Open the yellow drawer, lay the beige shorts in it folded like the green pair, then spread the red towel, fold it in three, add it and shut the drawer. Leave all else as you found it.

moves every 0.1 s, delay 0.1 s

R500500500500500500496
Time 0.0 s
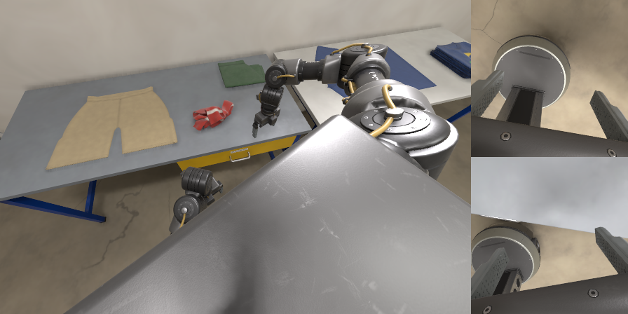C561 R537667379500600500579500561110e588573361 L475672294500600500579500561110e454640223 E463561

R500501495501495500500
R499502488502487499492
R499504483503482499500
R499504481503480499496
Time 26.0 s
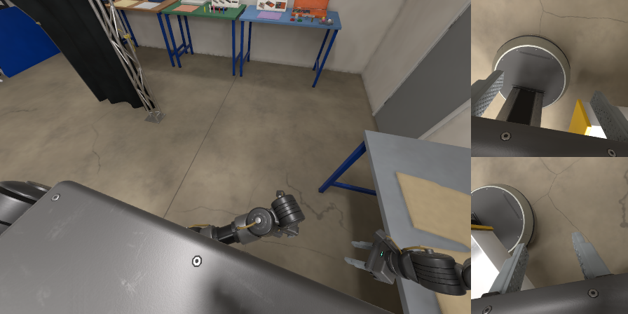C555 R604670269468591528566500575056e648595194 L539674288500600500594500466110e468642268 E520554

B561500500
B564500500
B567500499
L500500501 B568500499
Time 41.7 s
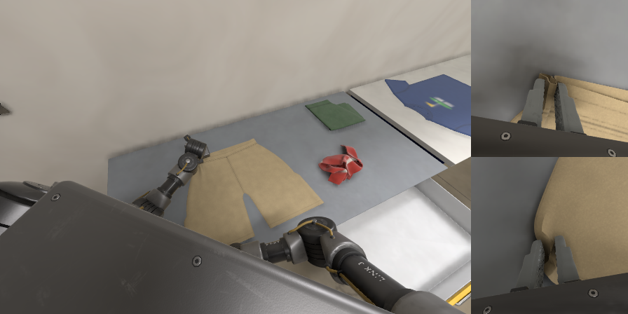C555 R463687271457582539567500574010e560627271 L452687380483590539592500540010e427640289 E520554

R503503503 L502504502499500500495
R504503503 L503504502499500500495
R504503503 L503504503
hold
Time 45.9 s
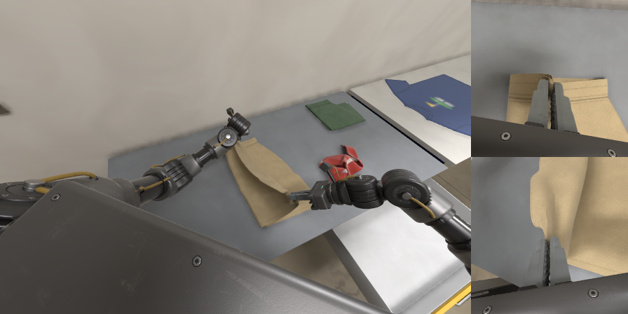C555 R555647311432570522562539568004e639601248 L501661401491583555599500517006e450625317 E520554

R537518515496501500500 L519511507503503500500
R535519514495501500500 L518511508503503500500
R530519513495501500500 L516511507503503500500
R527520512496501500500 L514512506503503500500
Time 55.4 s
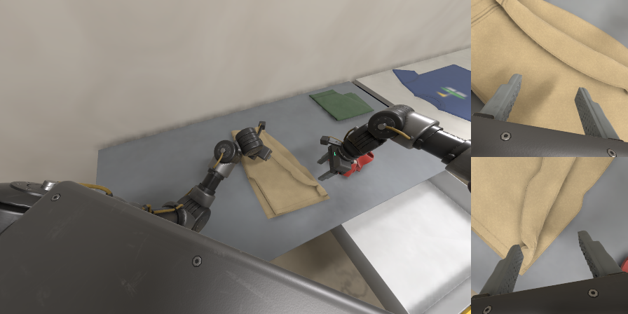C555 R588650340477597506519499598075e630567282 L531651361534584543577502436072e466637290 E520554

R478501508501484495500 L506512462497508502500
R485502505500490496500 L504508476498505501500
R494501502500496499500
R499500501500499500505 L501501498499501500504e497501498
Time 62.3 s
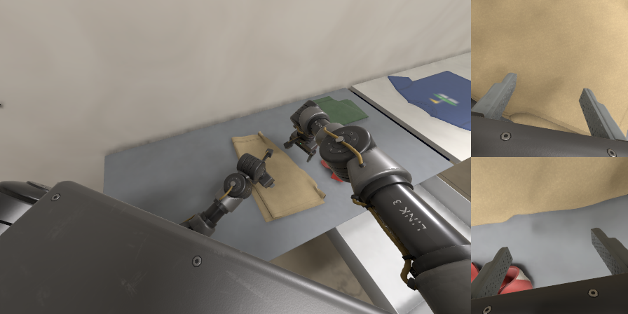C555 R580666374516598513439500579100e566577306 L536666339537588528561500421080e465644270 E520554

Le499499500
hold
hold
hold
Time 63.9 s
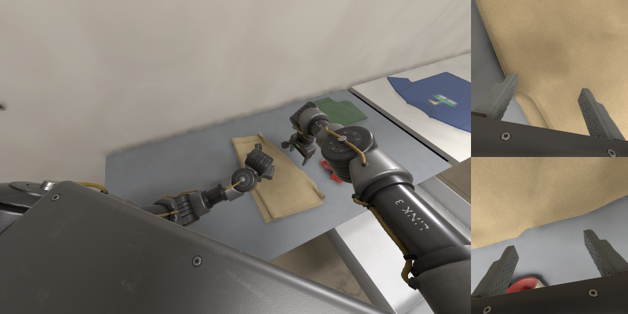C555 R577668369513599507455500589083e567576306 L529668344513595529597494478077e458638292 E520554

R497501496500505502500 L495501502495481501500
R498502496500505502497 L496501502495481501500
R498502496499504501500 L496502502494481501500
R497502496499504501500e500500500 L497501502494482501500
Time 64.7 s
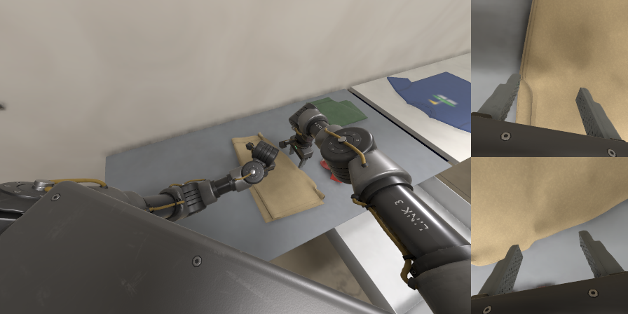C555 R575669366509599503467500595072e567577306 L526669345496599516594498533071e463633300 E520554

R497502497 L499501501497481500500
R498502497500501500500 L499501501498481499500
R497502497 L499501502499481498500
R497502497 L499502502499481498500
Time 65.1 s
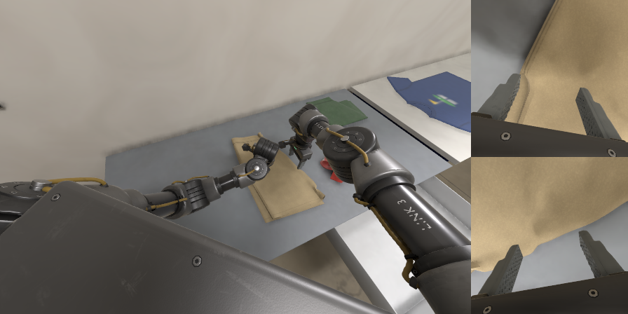C555 R574670365509600502471500596072e568577306 L525670346494599511582499558071e466631303 E520554

R497502498 L499502502500481499500
R497502498 L499503501500481499500
R497502497 L500503501499481498500
R497503497 L500503502499481498500
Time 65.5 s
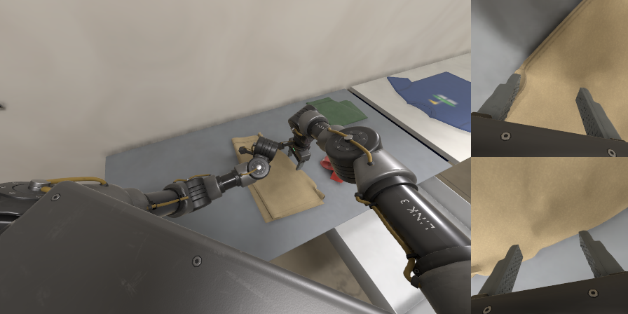C555 R573671364509600502471500596072e569576306 L525671346493599508563498578071e468630304 E520554

R497503497 L500503502499481499500
R497503498 L500503501500481499500
R498503498 L500503501500481498500
R496504498 L500504501500481498500
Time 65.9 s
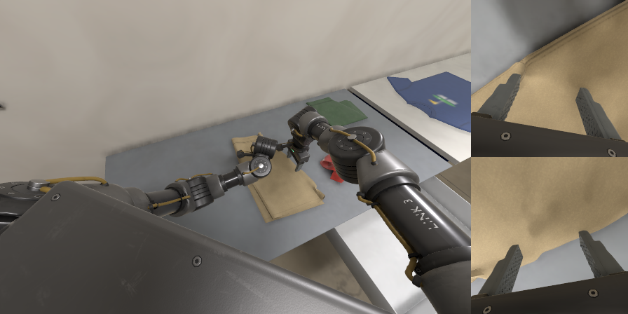C555 R572672363509600502471500596072e570576306 L525672347493600505539498592071e469630304 E520554

R497504497 L500504501499481498500
R497504498 L501504501499481498500
R498504498 L501504501499481498500
R498504499 L500505501500481499500
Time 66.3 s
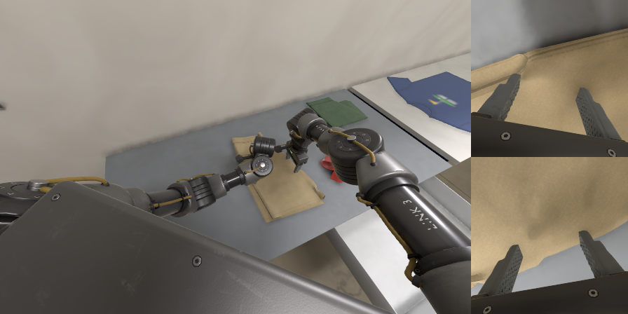C555 R571674362509600502471500596072e570577305 L525674348495600502512498599071e471629304 E520554

R499505499 L500505501500481499500
R498505499 L500505500499481498500
R499505499 L501505500499481498500
R500505500 L500506500499482499500
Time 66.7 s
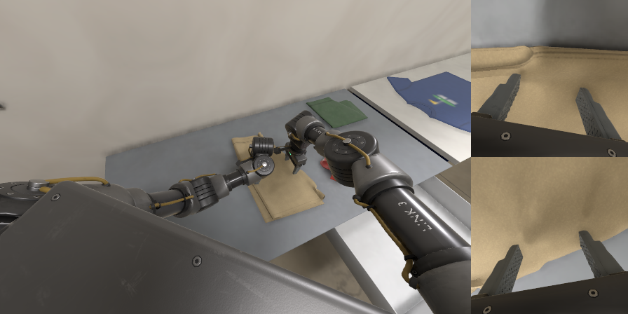C555 R570676362509600502471500596072e569579305 L525676348498600500484499599071e473629303 E520554

R500506500 L501506500500489499500
R500507499 L500506499500496500500
R500508499 L500508499
R500508500 L500509501
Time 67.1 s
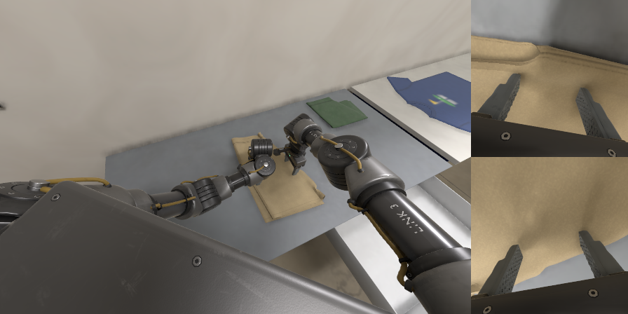C555 R570679362509600502471500596072e566582304 L525679348498600499471500596071e475629302 E520554

R500509501 L500510500
R500510500 L500509500
hold
hold
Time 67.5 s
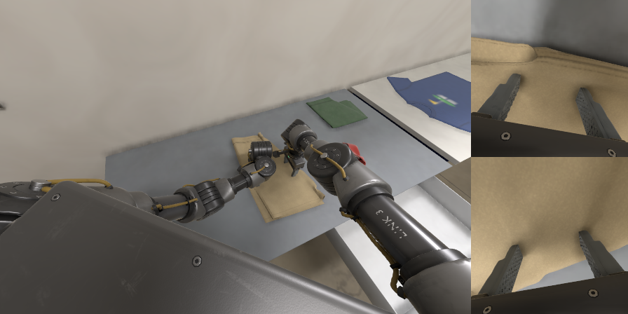C555 R570682362509600502471500596072e562586302 L525682348498600499471500596071e478629299 E520554

L500503500
L500503500500500500500
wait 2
R500503500500500500490 L500503500500500500490
R500502500500500500490 L500503499500500500490
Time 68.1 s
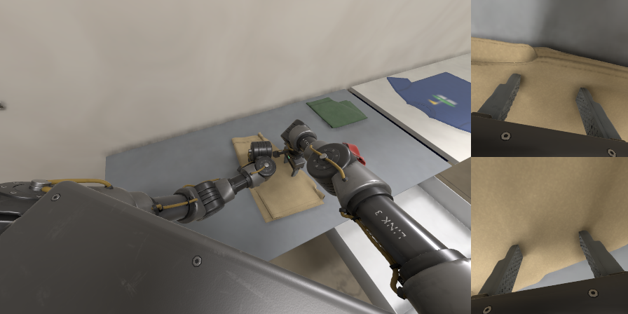C555 R570682362509600503471500596072e562587303 L525682349498600500471500596071e478629299 E520554

R500502500500500500490 L500503499500500500490
hold
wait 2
R500502500500500500492 L499503500500500500493
hold
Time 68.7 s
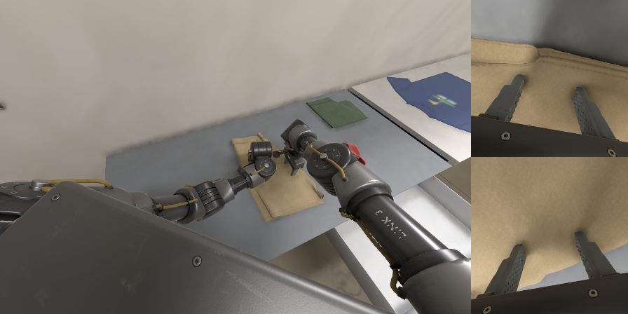C555 R570682362509600503471500596063e562587303 L526682348499600500471500596062e478629299 E520554

R500502500500500500492
hold
hold
hold
R500502500500500500490 L499503500500500501490
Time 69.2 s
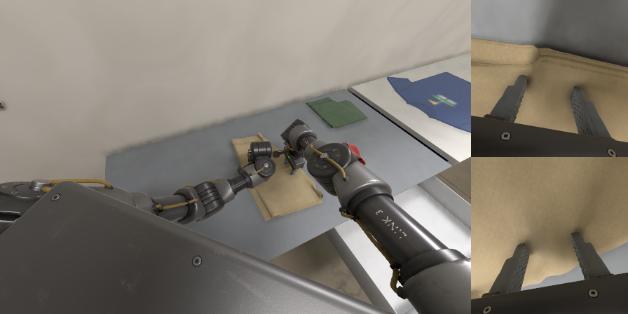C555 R570682362509600503471500596055e562586303 L525682348499600500471500596056e478629299 E520554

R500502500500500500490 L499503500500500501490
hold
hold
R500502499499500500493 L499503500500500500492
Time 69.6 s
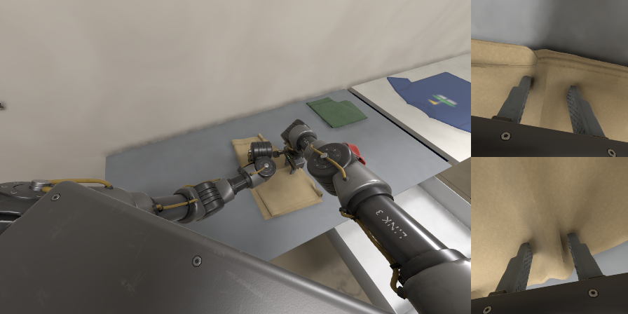C555 R570682362509600503471500596046e562586303 L525682348498600500471499596046e478629299 E520554

hold
R500502500
hold
hold
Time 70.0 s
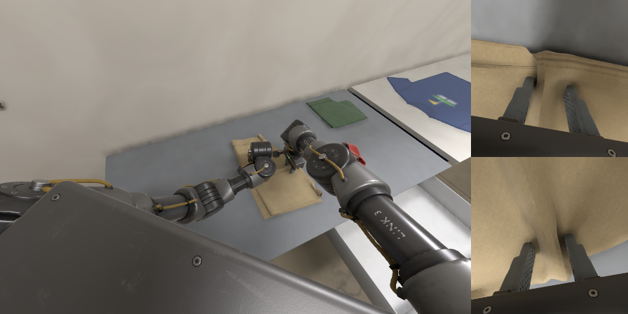C555 R570682362509600502471500596039e562587302 L525682348499600500471499596039e478629299 E520554

hold
R500502500500500500490 L500503500499500501492
R500502500500500500490
L499503500500500500492
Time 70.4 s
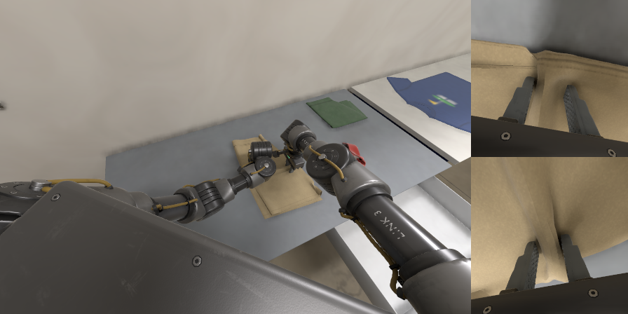C555 R570682362509600502471500596030e562587302 L526682348498600500471500596039e478629299 E520554

L499503500
R500502499500500500493 L499503500500500500490
L499503500500500501490
hold
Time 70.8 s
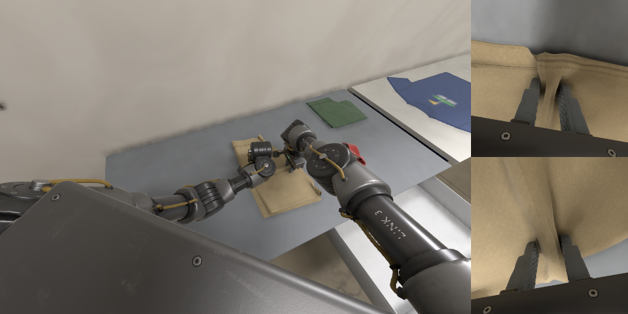C555 R570682362509600503471500596025e562587303 L525682348499600500471500596024e478629299 E520554

hold
hold
R501503500500500500490 L499503500499500500490
R501503500500500500490 L499503500499500500490
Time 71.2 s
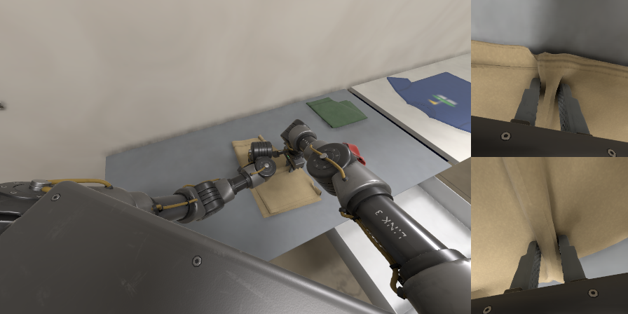C555 R570682362509600503471500596018e562586303 L525682348498600500471499596018e478629299 E520554

hold
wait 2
R501503499499500500496
R501503499499500500509
R501503499500500500490
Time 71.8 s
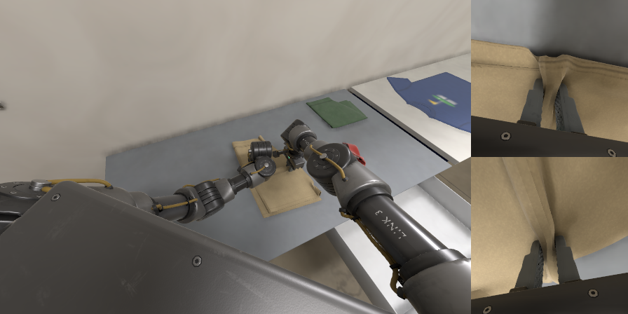C555 R570682362508600503471500596016e562587303 L525682349499600500471500596016e478629299 E520554

hold
R501503499500500500497
R501503498499500500505
R501504498 L500503500
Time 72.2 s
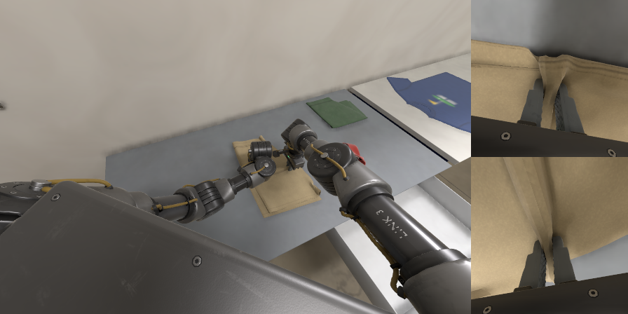C555 R570682363508600503470499596010e562586303 L525682349499600500471500596015e478629299 E520554

hold
hold
R500501501 L500500501500500500500
hold
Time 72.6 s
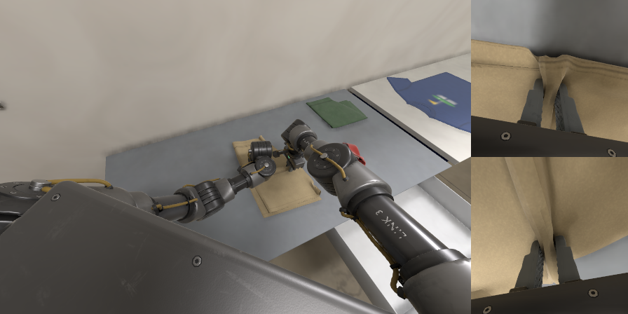C555 R570682362508600503470500596016e562586303 L525682349498600500471500596015e478629299 E520554

hold
R500501499500500500497
R500501499500500500509
R500501500500500500490 L500501500500500500493
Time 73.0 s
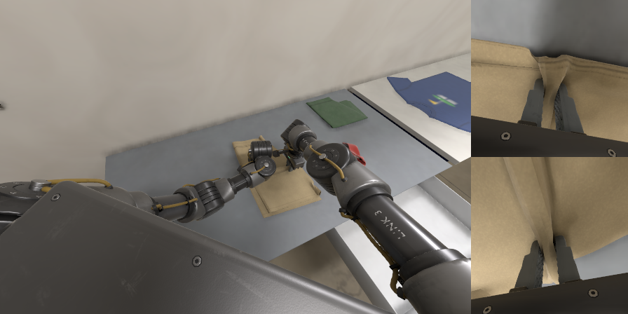C555 R570682362508600503471500596017e562586302 L525682349498600500471500596015e478629299 E520554

R500501500500500500493 L500501500500500500493
R500501500500500500492 L500501500500500500493
R501501499500500500494
R501501499500500500495 L500502500500500500494
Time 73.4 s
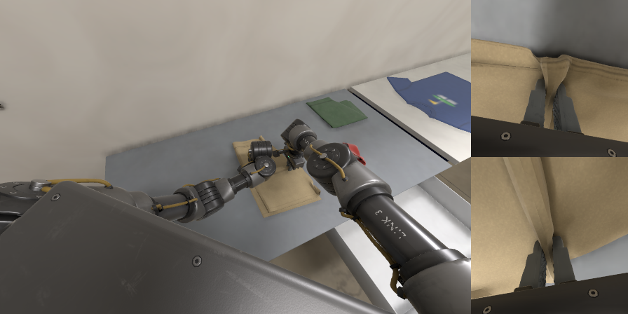C555 R570682362508600503471500596010e562586302 L525682349498600500471499596011e478629299 E520554

R501501500500500500495 L500502500500500500494
R501501500500500500495 L500501499500500500494
L500501500500500500495
L500502500499500500495
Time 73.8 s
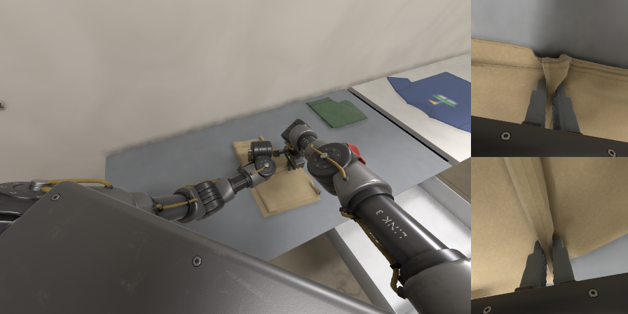C555 R570682362508600503471499596009e562586302 L525682349499600500470499596009e478629299 E520554

hold
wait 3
L500501500
R500496500e499496500 L500496500e499496499
R500489500e499488500 L500489500e499488499
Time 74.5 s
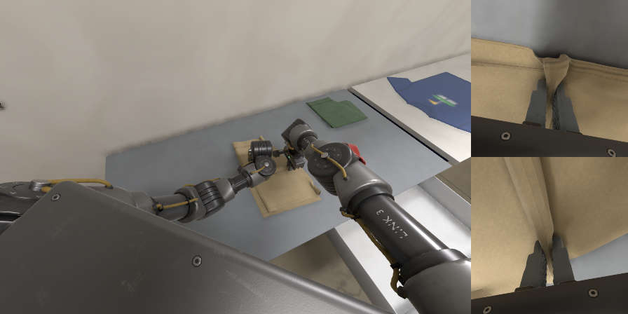C555 R570682362508600503471499596009e562586303 L526682349499600499470500595009e478629299 E520554

R500480500e500480500 L500480500e499481500
R500473499e503474502 L500473499e497477503
R500471499e503473502 L499472499e497477504
R500475499e501476501 L499476500e499477502
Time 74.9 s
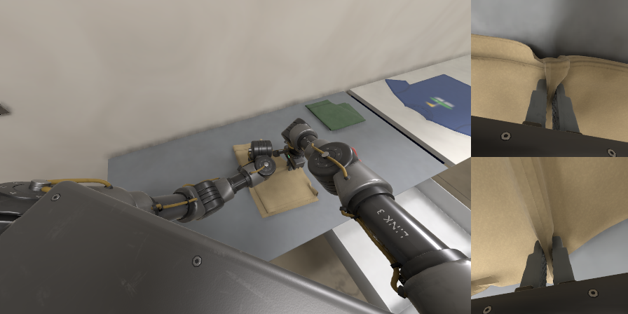C555 R570681362508600503471499596009e562585302 L526681348499600499470500596009e477629300 E520554

R500479500e500478500 L500479500e500478500
R501480500e500479500 L501479500e501478499
R501478500e500478500 L500478500e500478500
R500479499e499479500 L500479499e500479499
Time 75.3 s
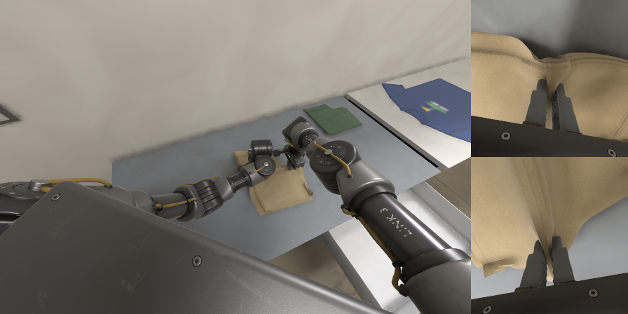C555 R570681362508600503471500596009e563585303 L525681348499600499470500596009e477629300 E520554

R500484500e497483498 L499484499e503479496
R500492500e497492498 Le503487496
L500498500
R500501500
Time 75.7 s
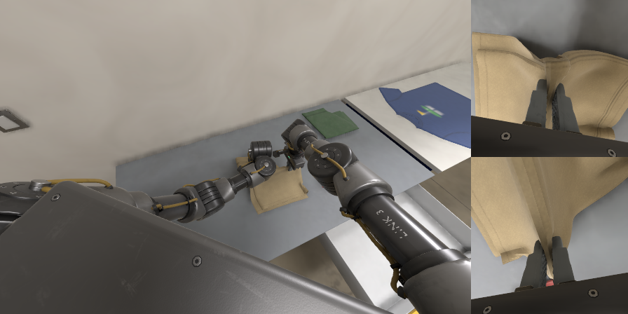C555 R570682362508600503471500596009e562586302 L525682348499600499470500596009e478629299 E520554

hold
hold
hold
hold
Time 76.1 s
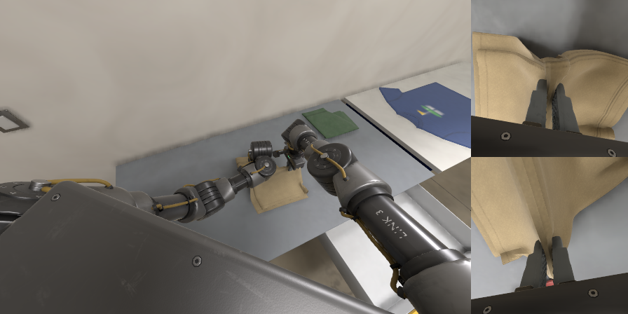C555 R570682362508600503471500596009e562586302 L525682348498600499470500596009e478629299 E520554

R501496498501500500500e518488504 L500494500502501501500
R501490498503500501500e538480507 L500488500504501501500
R500483501505501501500e549477505 L500484500505501501500
R500480501505501502500 L500483499505501501500
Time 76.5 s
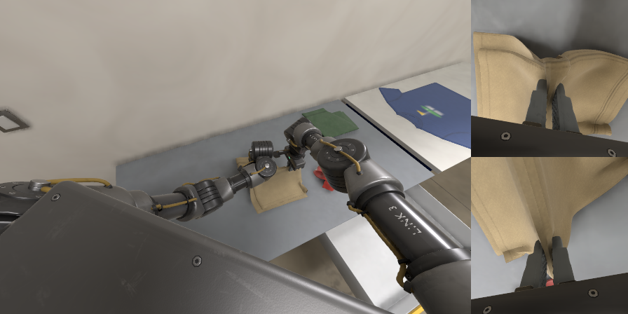C555 R570681362508600505471498596009e570583304 L526680348498600502471497596009e476629301 E520554

R500479500506501502500 L500481500506501502500
R500479499506501502500 L499480500506501502500e485496514
R500480499506501502500 L499480501506501502500
R500480499507501502500 L499481501506501502500
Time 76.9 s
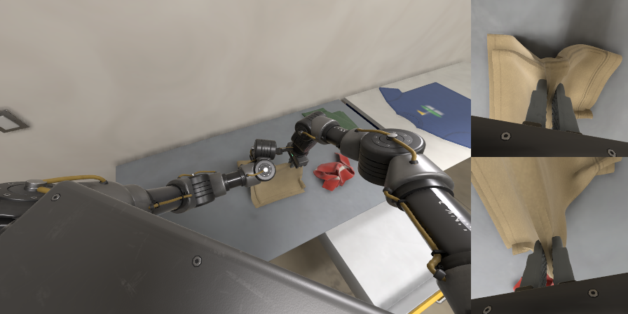C555 R570673362506599513472489595009e587575304 L525673348495599511473488595009e470628307 E520554

R500481498507501502500 L499481501506501502500e489493515
R500481498506501502500 L500481501506501501500e489496511
R501481498506501502500 L500480502506501501500e489498508
R500480498506503502500 L499480502506503501500e490499506
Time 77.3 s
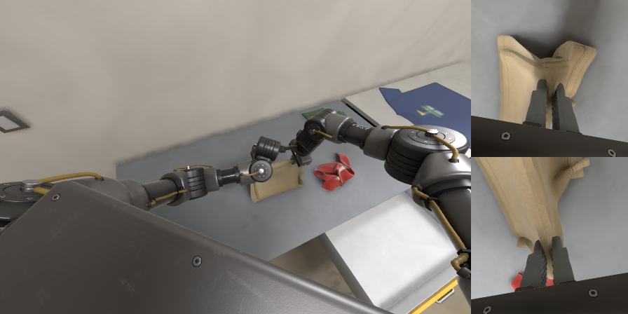C555 R570665361503597522474479594009e599570301 L525665349493598520474479594008e465625312 E520554

R501479498506505502500 L499479503506505501500e490499504
R501480497506506501500 L499479504506506501500e492499503
R501480496507506501500 L499480506506506501500e493499503
R501480496507506501500 L499481507507506501500e494499504
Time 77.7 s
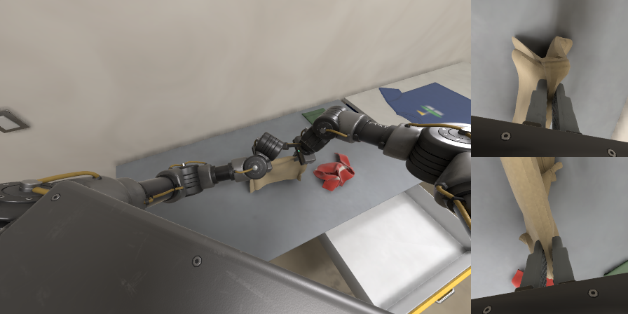C555 R570657361503595530481471594009e607566298 L525656350493596528480471594008e461625314 E520554

R502481497506506501500 L499482508507506501500e494497506
R501484497506506501500 L499484508506506501500e495496506
R501487496506506501500 L499486508505507501500e495497505
R501489496504508500500 L500488508505508501500e495499503
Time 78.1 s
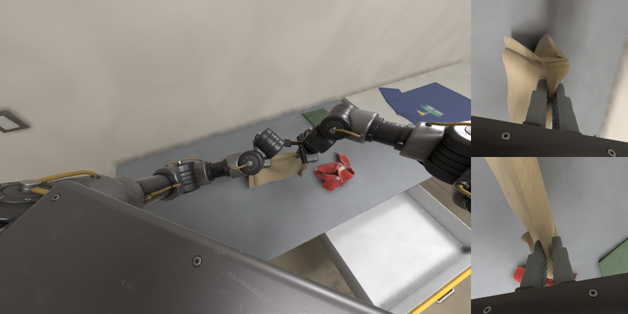C555 R571649359504592539489462592009e612563296 L525649354494592538489462592008e458624316 E520554

R501490496503509500500 L501489508504509500500e495500501
R500491496503510500500 L501491509503510500500e496501500
R500492495503510499500e493490505 L500492510503510500500
R500492496502510499500 L501492510503510500500
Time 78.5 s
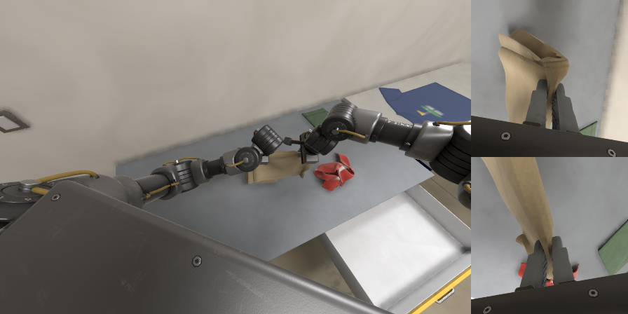C555 R571645358509590543501457590009e613561296 L525645357499590543501457590008e457624317 E520554

R499492496502511499500 L501492510503510499500
R499493495502511500500 L502493511502511499500
R500494494503510499500 L502494512503510500500
R499495494502510499500e490491507 L502494513503510500500
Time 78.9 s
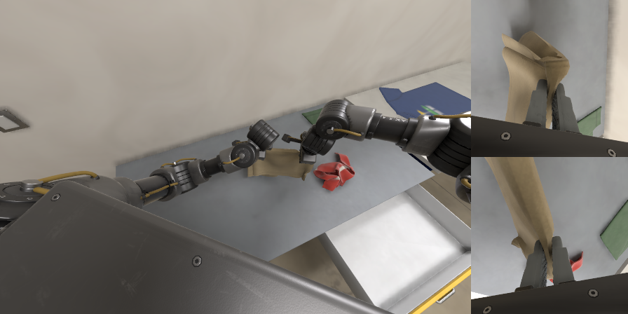C555 R571642356516588544514454588009e610558298 L525642361506589546514454588008e456625315 E520554

R499496495502510499500e485487508 L502495513503510500500
R498497496502511500500e485484509 L502497513503510499500
R498498496502509500500e487488507 L502498512503509499500
R499498497e492491504 L501499507
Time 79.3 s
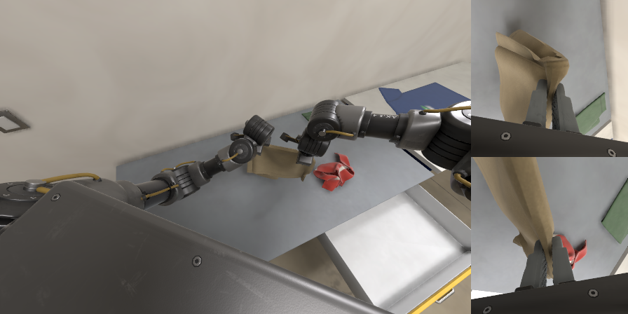C555 R571641354523587544526451583009e605554301 L526641367513587547526451583008e457627312 E520554

R500499498501502499500
hold
hold
hold
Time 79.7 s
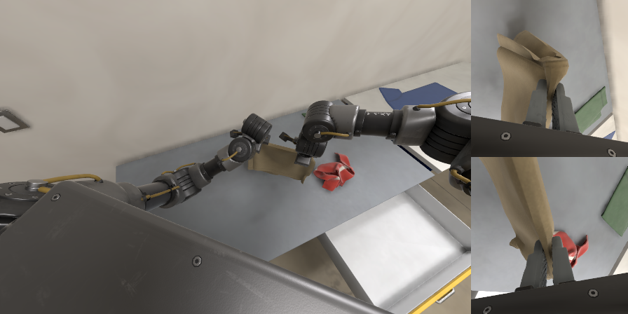C555 R570640353525586544529449581009e602552302 L527640369515586548529450581008e458628311 E520554

hold
hold
L500498499
hold
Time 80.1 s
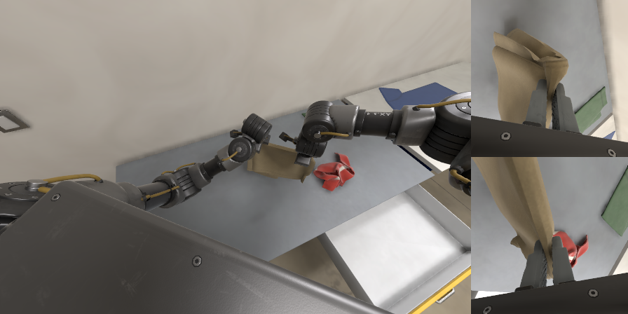C555 R570640353525586544529449581009e602552302 L527640369515586548529450581008e458628311 E520554

hold
hold
hold
hold
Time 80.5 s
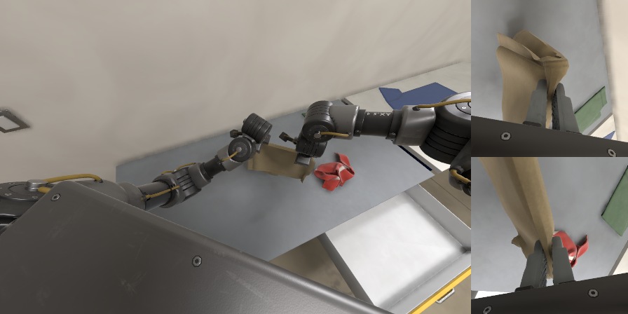C555 R570640353525586544529449581009e602552302 L527640369515586548529450581008e458628311 E520554

B494500500
B480500500
B467500500
L497495494501501500500 B463500500
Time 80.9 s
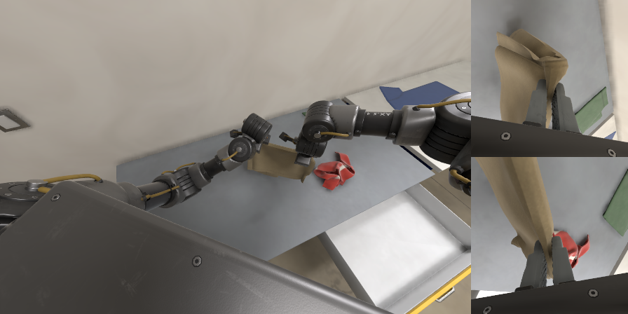C555 R570641352525586544529450582009e601552299 L526641368515587547529450582008e457628309 E520554

R497494491501500500500 B470500500
B484500500
L502503505 B496500495
B501500486
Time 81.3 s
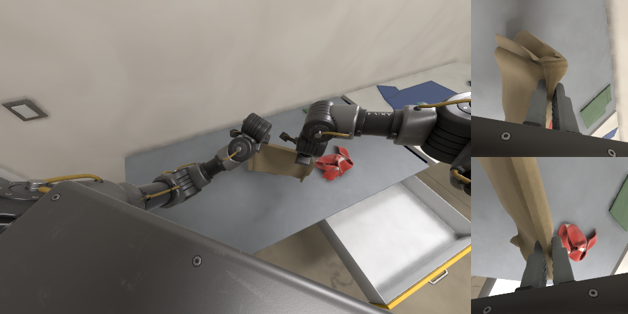C554 R571638355525585545529449581009e604552306 L527638370516586549530449580008e460628315 E520554

B501500474
R502499498 L502499498 B500500464
B500500454
L500495492 B500500445
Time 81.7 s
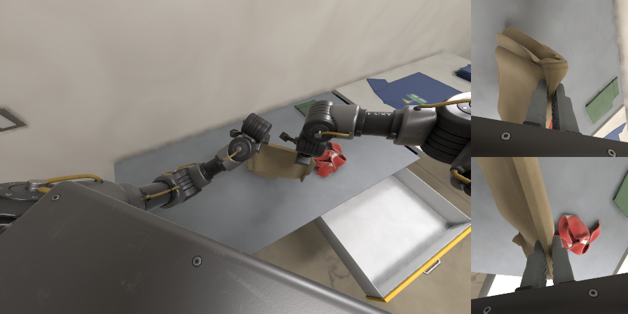C555 R571641352525587543529450582009e602552299 L527641368516587547530450582008e458628308 E520554

B500500437
R502502503 B500500431
L501502503 B500500427
L501499499 B500500422
